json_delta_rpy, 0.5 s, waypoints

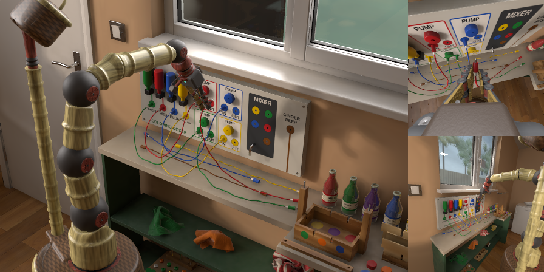R 581 140 333, 47 4 -88, 20 -98 6, 13. Base. Camera -512 -1530 1346, 47 73 -50, 84 -54 0

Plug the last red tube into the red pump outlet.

{"arm": {"position": {"x": 11.5, "y": 78.6, "z": -66.5}, "rotation": {"roll": 2.3, "pitch": 7.0, "yaw": 10.8}, "grip": 0.08}}
